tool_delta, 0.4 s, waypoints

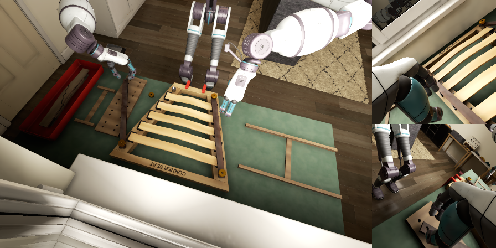R -297 714 673, 1 100 -6, 99 0 12, 34, tips 22 31 153, 33 85 154, 9 85 154. L 199 635 439, 0 100 0, 36 0 93, 36, tips 21 -29 153, 34 -86 154, 9 -86 154. Base. Camera 789, 3 88 48, 100 -3 0

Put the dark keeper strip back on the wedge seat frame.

R502497526500500499500t500500500i500500500m500500500 L500500499500500500499t500500500i500500500m500499500 B500500500
